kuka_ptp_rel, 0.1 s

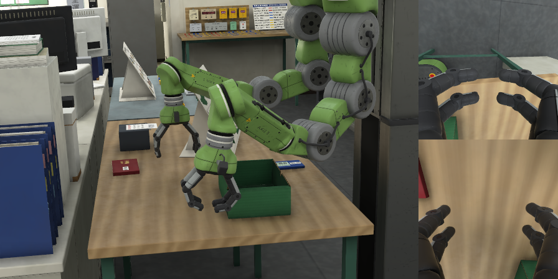R joints -3 -10 71 52 118 150 -63, 508 -174 75, -2 0 -100, -100 -8 2, 107, tips 18 -61 147, 18 61 147, -18 61 147, -18 -61 147. L joints 32 -3 51 76 124 151 -91, 485 419 101, 21 0 -98, 98 0 21, 24, tips 19 20 131, 18 -20 131, -18 -20 131, -18 20 131. Torso joints 671. Base. Camera 626 1691 605, -11 -96 -26, -99 13 -4

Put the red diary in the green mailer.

R: PTP_REL {A1 0.89, A2 5.61, A3 -3.56, A4 -2.92, A5 1.60, A6 -2.07, A7 0.95}
R: GRIP(107.2)
L: PTP_REL {A1 0.00, A2 -0.55, A3 1.18, A4 -0.92, A5 0.59, A6 -0.72, A7 0.57}
